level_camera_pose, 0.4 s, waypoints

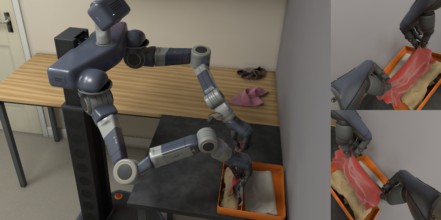R 268 969 1057, 13 99 1, 99 -13 11, 2, tips 15 35 126, 22 51 126, 4 53 126, -13 47 122, -28 49 110. L 302 969 1219, 11 99 -6, -85 13 50, 0, tips 15 -36 125, 21 -51 126, 4 -52 125, -12 -47 121, -27 -49 109. Base. Camera 1129, -1 54 84, 100 1 0
R567742514513599501599487511002t500500500i500500500m500500500r500500500l500500500 L575742555511599494415513550000t500500500i500500500m500500500r500500500l500500500 B500500500

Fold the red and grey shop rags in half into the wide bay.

R567743514512599502599488511000t501515495i498492497m500494497 L576743555512599494415513550000t501487496i499509497m500503499l500499500 B499500500
